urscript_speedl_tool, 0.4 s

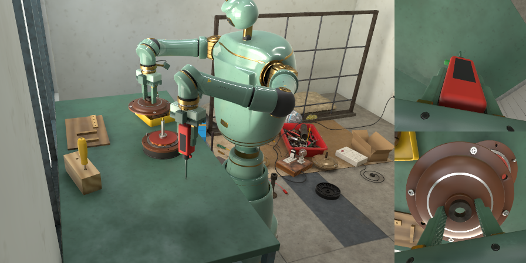R -181 627 1456, 1 100 0, 73 -1 -69, 46. L -12 598 1059, 0 100 0, 80 0 -60, 42. Base. Camera 842, 2 47 88, 100 -4 0

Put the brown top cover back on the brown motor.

speedl(in_tool([0.003, 0.159, 0.018, -0.01, 0.02, 0.01]), a=5) # right
rq_move(173) # right
speedl(in_tool([0.000, 0.000, 0.000, 0.00, 0.00, 0.00]), a=5) # left
rq_move(182) # left
set_base([0.000, 0.000, 0.000])
